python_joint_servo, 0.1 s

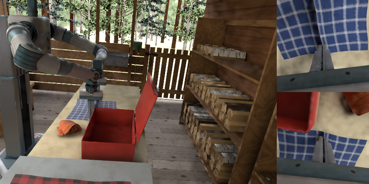R joints 78 62 -102 109 -103 71 -42, 525 -384 818, 0 0 -100, -100 -3 0, 2. L joints 72 3 -94 91 -109 85 1, 516 -110 818, 0 0 -100, -100 -3 0, 2. Torso joints 736. Base. Camera 721 -1489 1386, 6 94 -33, 100 -3 9
right.servo_j([1.361, 1.084, -1.777, 1.902, -1.804, 1.231, -0.734])
right.gripper.move(0.002)
left.servo_j([1.254, 0.047, -1.641, 1.585, -1.894, 1.490, 0.021])
left.gripper.move(0.002)
torso.move(0.736)
base.move(0.000, 0.000, 0.000)

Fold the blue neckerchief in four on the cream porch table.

right.servo_j([1.454, 1.106, -1.761, 1.969, -1.740, 1.317, -0.712])
left.servo_j([1.320, 0.065, -1.592, 1.656, -1.829, 1.552, 0.055])
left.gripper.move(0.003)
